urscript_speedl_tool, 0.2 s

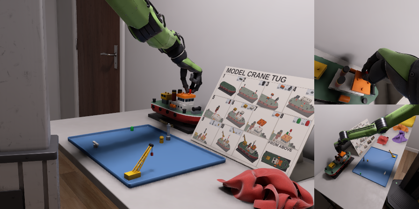R 139 245 1393, 0 100 0, 93 0 37, 3, tips 15 37 124, 24 54 125, 6 57 125, -11 43 55. Base. Camera 397, 1 22 98, 100 -2 0

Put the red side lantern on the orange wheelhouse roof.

speedl(in_tool([0.000, 0.000, 0.000, 0.00, 0.00, 0.00]), a=5)
rq_move(239)
set_thumb([0.000, -0.032, 0.006])
set_index([0.003, 0.022, 0.003])
set_middle([0.000, 0.024, 0.004])
set_ring([0.000, 0.000, 0.006])
set_base([0.000, 0.000, 0.00])
